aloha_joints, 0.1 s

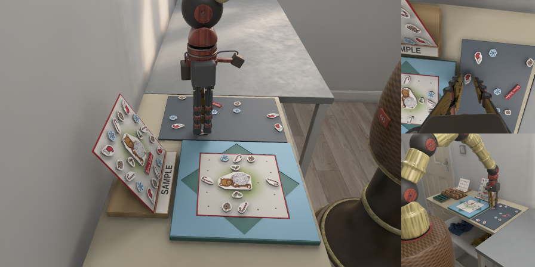R joints -8 39 29 70 1 41 -3, 700 100 43, 0 1 -100, 18 -98 -1, 30. Torso joints 250. Camera 655 710 495, 6 -78 -63, -100 -8 0
[-0.143, 0.687, 0.513, 1.215, 0.013, 0.720, -0.048, 0.23, 0.250]

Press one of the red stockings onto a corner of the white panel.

[-0.144, 0.705, 0.517, 1.205, 0.013, 0.708, -0.047, 0.23, 0.250]
